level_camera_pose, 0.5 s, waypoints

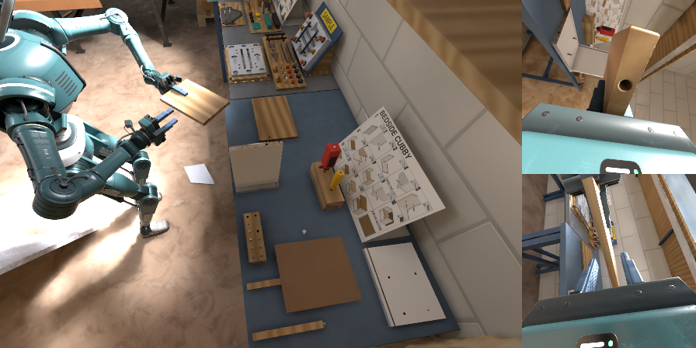R -343 682 695, 58 1 81, -1 -100 2, 42. L -313 689 820, 81 -1 -59, 0 -100 1, 16. Base. Camera 1712, 1 85 53, 100 -1 0
R414671424558501581499400502042 L422672455581499441500400501016 B500500500

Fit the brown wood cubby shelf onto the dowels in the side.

R413671423558501581499400501042 L422636455581497441498400503000
